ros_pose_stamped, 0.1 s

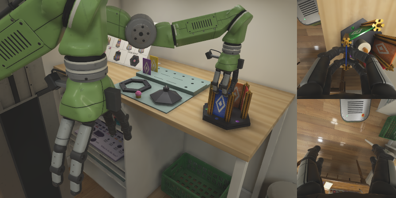R 362 -140 225, 0 0 -100, 0 100 0, 126, tips 18 -74 147, 18 74 147, -18 74 147, -18 -74 147. L 486 425 133, -1 -1 -100, 29 96 -1, 0, tips 18 5 145, 18 -7 146, -18 -7 145, -18 6 146. Base. Camera 586 -384 501, -40 79 -46, 89 45 1
right_pose: {position: {x: 0.3620, y: -0.1399, z: 0.2253}, orientation: {x: 0.000, y: -1.000, z: 0.000, w: 0.001}}
right_gripper: {position: 0.1261}
right_thumb: {thumb_x: 0.0184, thumb_y: -0.0738, thumb_z: 0.1467}
right_index: {index_x: 0.0184, index_y: 0.0736, index_z: 0.1467}
right_middle: {middle_x: -0.0184, middle_y: 0.0736, middle_z: 0.1467}
right_ring: {ring_x: -0.0184, ring_y: -0.0736, ring_z: 0.1467}
left_pose: {position: {x: 0.4863, y: 0.4250, z: 0.1334}, orientation: {x: -0.149, y: -0.989, z: 0.004, w: 0.006}}
left_gripper: {position: 0.0000}
left_thumb: {thumb_x: 0.0184, thumb_y: 0.0053, thumb_z: 0.1453}
left_index: {index_x: 0.0184, index_y: -0.0066, index_z: 0.1458}
left_middle: {middle_x: -0.0184, middle_y: -0.0065, middle_z: 0.1455}
left_ring: {ring_x: -0.0184, ring_y: 0.0055, ring_z: 0.1457}
base: {forward: 0.0000, left: 0.0000, turn_left: 0.000}

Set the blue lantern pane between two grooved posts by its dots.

right_pose: {position: {x: 0.3622, y: -0.1397, z: 0.2252}, orientation: {x: 0.000, y: -1.000, z: 0.000, w: 0.000}}
left_pose: {position: {x: 0.4855, y: 0.4247, z: 0.1275}, orientation: {x: -0.149, y: -0.989, z: 0.004, w: 0.006}}
left_thumb: {thumb_x: 0.0184, thumb_y: 0.0063, thumb_z: 0.1453}
left_index: {index_x: 0.0184, index_y: -0.0066, index_z: 0.1468}
left_middle: {middle_x: -0.0184, middle_y: -0.0065, middle_z: 0.1465}
left_ring: {ring_x: -0.0184, ring_y: 0.0055, ring_z: 0.1467}
